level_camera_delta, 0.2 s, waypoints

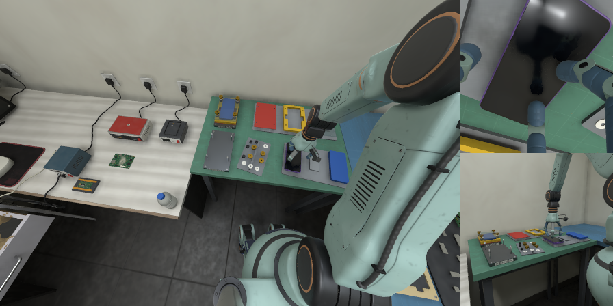R 307 633 349, 1 100 0, -97 1 26, 64, tips 0 -62 147, 25 15 147, -26 15 147. Base. Camera 1503, 0 87 49, 100 0 0

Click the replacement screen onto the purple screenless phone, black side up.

R502501500500500500493i495497500m505497500
